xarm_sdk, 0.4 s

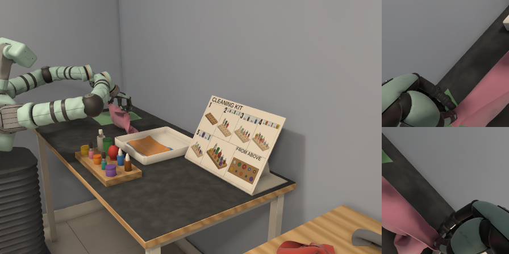R 648 -141 939, 8 0 -100, 100 -1 8, 0, tips 14 36 103, 18 47 105, 3 45 104. L 652 62 941, 8 0 -100, -100 1 -8, 0, tips 14 -36 103, 19 -47 105, 3 -44 104. Base. Camera -134 -1801 1461, 55 77 -32, 82 -58 0
right.set_servo_cartesian([648.2, -140.7, 939.4, 175.5, -0.1, 89.2])
right.set_gripper_position(0)
right.move_thumb(13.7, 36.1, 102.7)
right.move_index(18.3, 47.2, 104.8)
right.move_middle(3.0, 44.6, 104.3)
left.set_servo_cartesian([652.2, 61.7, 941.0, -175.2, 0.2, -90.4])
left.set_gripper_position(0)
left.move_thumb(13.6, -36.5, 102.6)
left.move_index(18.6, -47.3, 104.9)
left.move_middle(3.3, -44.1, 103.9)
base.move(0.0, 0.0, 0.0)

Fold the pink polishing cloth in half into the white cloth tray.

right.set_servo_cartesian([608.4, -140.4, 906.4, 177.3, -0.1, 89.2])
right.move_thumb(13.8, 44.1, 99.6)
right.move_index(17.4, 40.5, 101.8)
right.move_middle(3.6, 41.9, 103.0)
left.set_servo_cartesian([612.1, 62.5, 908.0, -177.0, 0.2, -90.4])
left.move_thumb(14.2, -43.9, 99.4)
left.move_index(17.4, -39.3, 101.8)
left.move_middle(3.4, -43.7, 103.8)
base.move(0.0, 0.1, 0.0)
